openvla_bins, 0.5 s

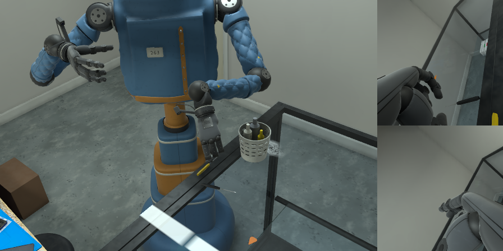R -252 -204 1164, 100 1 -8, -7 68 -73, 96, tips 17 -13 122, 29 106 124, 6 107 125, -18 107 121. L 79 103 1262, 29 85 44, -6 -44 90, 13, tips 17 -26 108, 26 -67 109, 6 -44 75, -13 -40 67. Camera 1934, -6 -80 -59

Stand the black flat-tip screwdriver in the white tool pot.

128 128 128 128 128 128 255 128 128 128 128 128 128 128 128 128 128 128 128 99 153 128 123 192 93 36 128 128 128 128 128 128 128 128 128 128 128 128
